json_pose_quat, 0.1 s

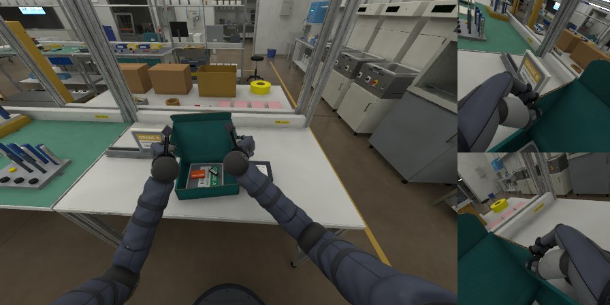R 631 -56 194, 78 37 -50, 43 -90 1, 0, tips 16 40 125, 24 54 126, 6 53 125, -10 43 56, -22 42 51. L 614 200 194, 83 -27 -50, -31 -95 -1, 0, tips 16 -40 124, 24 -54 125, 6 -52 125, -10 -42 56, -22 -42 51. Base. Camera 133 -4 594, 73 -3 -68, -5 -100 0
{"right": {"position": [0.631, -0.056, 0.194], "rotation": [0.108, -0.843, -0.194, -0.490], "gripper": 0.000, "thumb": [0.016, 0.040, 0.125], "index": [0.024, 0.054, 0.126], "middle": [0.006, 0.053, 0.125], "ring": [-0.010, 0.043, 0.056], "little": [-0.022, 0.042, 0.051]}, "left": {"position": [0.614, 0.200, 0.194], "rotation": [0.074, 0.853, -0.140, 0.497], "gripper": 0.000, "thumb": [0.016, -0.040, 0.124], "index": [0.024, -0.054, 0.125], "middle": [0.006, -0.052, 0.125], "ring": [-0.010, -0.042, 0.056], "little": [-0.022, -0.042, 0.051]}, "base": [0.000, 0.000, 0.000]}

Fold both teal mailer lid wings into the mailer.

{"right": {"position": [0.615, -0.038, 0.182], "rotation": [0.095, -0.837, -0.177, -0.509], "thumb": [0.018, 0.058, 0.118], "index": [0.021, 0.043, 0.122], "middle": [0.006, 0.046, 0.121]}, "left": {"position": [0.601, 0.180, 0.182], "rotation": [0.062, 0.846, -0.123, 0.515], "thumb": [0.016, -0.054, 0.119], "index": [0.022, -0.046, 0.122], "middle": [0.005, -0.043, 0.120], "ring": [-0.010, -0.043, 0.056], "little": [-0.021, -0.042, 0.051]}}
